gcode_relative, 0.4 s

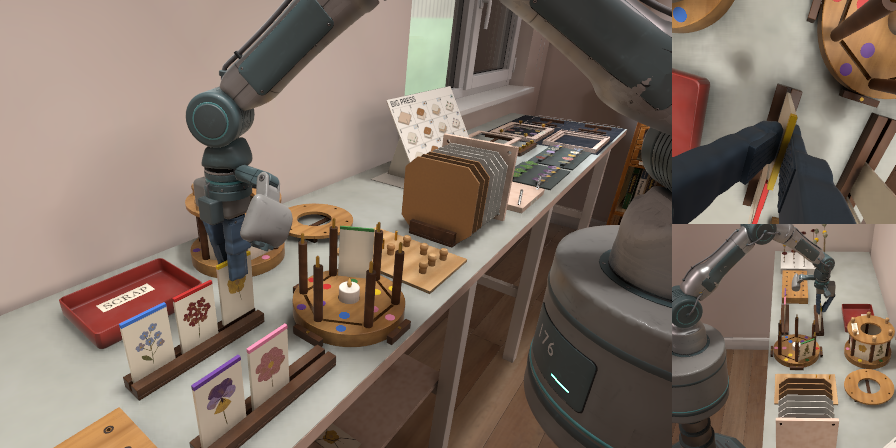R 649 -138 119, 0 0 -100, -73 68 0, 4. Base. Camera 530 488 496, -6 -90 -43, -100 6 2

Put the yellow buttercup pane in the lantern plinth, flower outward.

G91 G1 X-27.0 Y-6.3 Z81.5 A-0.2 B0.2 C6.2 S0.0
